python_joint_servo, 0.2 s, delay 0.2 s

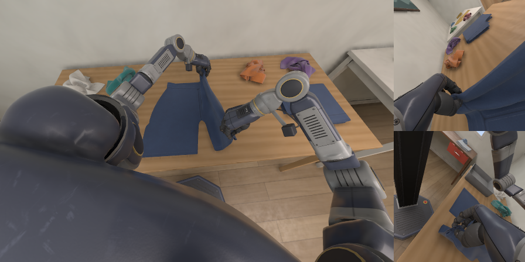R joints 19 61 -66 97 90 -95 -51, 347 16 969, 3 -5 -100, -57 82 -6, 0, tips 15 44 122, 29 56 125, 4 61 126, -13 54 122, -28 55 109. L joints 45 62 -60 56 79 -61 -51, 650 294 898, 15 -1 -99, -70 70 -12, 0, tips 11 -46 122, 20 -58 126, 4 -60 126, -13 -51 122, -28 -53 109. Torso joints 580. Base. Head 29 63. Camera 90 31 1421, 40 22 -89, 48 -88 0
right.servo_j([0.330, 1.072, -1.149, 1.696, 1.576, -1.658, -0.897])
right.gripper.move(0.000)
right.move_thumb(0.015, 0.044, 0.122)
right.move_index(0.029, 0.056, 0.125)
right.move_middle(0.004, 0.061, 0.126)
right.move_ring(-0.013, 0.054, 0.122)
right.move_little(-0.028, 0.055, 0.109)
left.servo_j([0.794, 1.076, -1.050, 0.986, 1.375, -1.072, -0.897])
left.gripper.move(0.000)
left.move_thumb(0.011, -0.046, 0.122)
left.move_index(0.020, -0.058, 0.126)
left.move_middle(0.004, -0.060, 0.126)
left.move_ring(-0.013, -0.051, 0.122)
left.move_little(-0.028, -0.053, 0.109)
torso.move(0.580)
base.move(0.000, 0.000, 0.000)
head.move(0.498, 1.100)

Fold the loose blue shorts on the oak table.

right.servo_j([0.162, 1.131, -1.130, 1.721, 1.554, -1.625, -0.711])
right.move_thumb(0.020, 0.075, 0.105)
right.move_index(0.020, 0.039, 0.118)
right.move_middle(0.004, 0.050, 0.121)
right.move_ring(-0.013, 0.052, 0.122)
left.servo_j([0.886, 1.036, -1.014, 1.045, 1.418, -1.104, -1.006])
left.move_thumb(0.020, -0.074, 0.106)
left.move_index(0.019, -0.036, 0.116)
left.move_middle(0.005, -0.047, 0.120)
